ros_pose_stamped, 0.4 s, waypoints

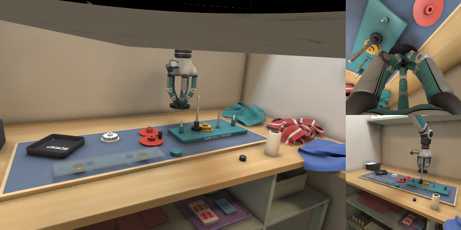R 751 89 125, 0 0 -100, 100 9 0, 11, tips 0 -14 146, 14 -5 147, 8 11 147, -8 11 146, -13 -4 147. Camera -28 181 289, 96 -8 -27, -7 -100 5
pose: {position: {x: 0.7512, y: 0.0894, z: 0.1255}, orientation: {x: -0.675, y: -0.738, z: 0.002, w: 0.001}}
gripper: {position: 0.0115}
thumb: {thumb_x: 0.0000, thumb_y: -0.0135, thumb_z: 0.1462}
index: {index_x: 0.0138, index_y: -0.0045, index_z: 0.1466}
middle: {middle_x: 0.0083, middle_y: 0.0112, middle_z: 0.1465}
ring: {ring_x: -0.0085, ring_y: 0.0108, ring_z: 0.1465}
little: {little_x: -0.0130, little_y: -0.0041, little_z: 0.1468}

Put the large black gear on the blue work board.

pose: {position: {x: 0.7582, y: 0.1255, z: 0.0662}, orientation: {x: -0.674, y: -0.738, z: -0.001, w: 0.001}}
gripper: {position: 0.0000}
thumb: {thumb_x: 0.0000, thumb_y: -0.0029, thumb_z: 0.1399}
index: {index_x: -0.0020, index_y: 0.0006, index_z: 0.1370}
middle: {middle_x: -0.0010, middle_y: -0.0017, middle_z: 0.1369}
ring: {ring_x: 0.0025, ring_y: -0.0002, ring_z: 0.1385}
little: {little_x: 0.0040, little_y: -0.0021, little_z: 0.1378}
